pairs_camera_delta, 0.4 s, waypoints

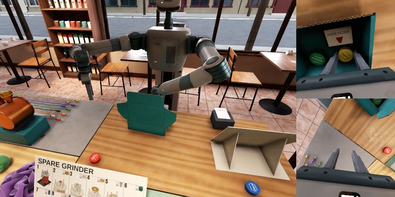R -365 -16 1009, 1 83 55, 27 53 -81, 49. L 52 189 1037, -4 91 41, 96 15 -24, 56. Base. Camera 756, -1 -83 -56

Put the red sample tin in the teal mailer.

R: position x=+19 y=+68 z=-49 rotation rx=-2.4 ry=-12.6 rz=-7.2 grip=+8 | L: position x=+1 y=-27 z=-16 rotation rx=+0.0 ry=+0.0 rz=+0.0 grip=+15 | base forward=+0 left=+0 turn_left=+0.0
